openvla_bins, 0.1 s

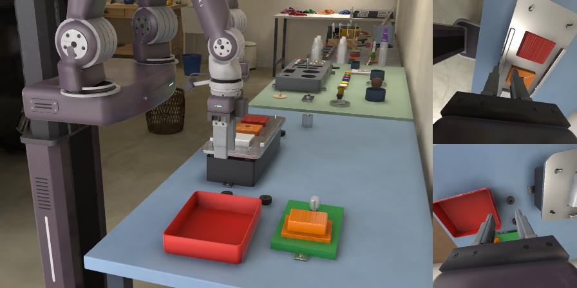R 18 10 1053, -1 94 34, 32 -32 89, 44. L 39 -106 1332, 0 94 35, 98 6 -17, 27. Base. Camera 491, 0 -94 -33

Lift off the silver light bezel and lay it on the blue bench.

128 128 128 128 128 128 120 124 138 127 128 136 131 72 128 128 128
